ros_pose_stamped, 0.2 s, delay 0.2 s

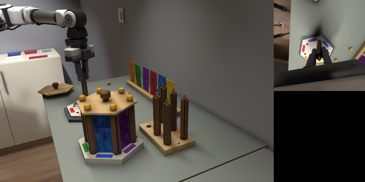R 589 119 121, 0 -1 -100, 78 62 -1, 20. Base. Camera 551 -798 388, 25 90 -35, 96 -29 -5
pose: {position: {x: 0.5895, y: 0.1185, z: 0.1214}, orientation: {x: 0.434, y: 0.901, z: -0.007, w: 0.002}}
gripper: {position: 0.0204}
base: {forward: 0.0000, left: 0.0000, turn_left: 0.000}

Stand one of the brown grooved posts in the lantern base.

pose: {position: {x: 0.5895, y: 0.1184, z: 0.1157}, orientation: {x: 0.434, y: 0.901, z: -0.007, w: 0.002}}
gripper: {position: 0.0384}
base: {forward: -0.0001, left: -0.0001, turn_left: 0.000}
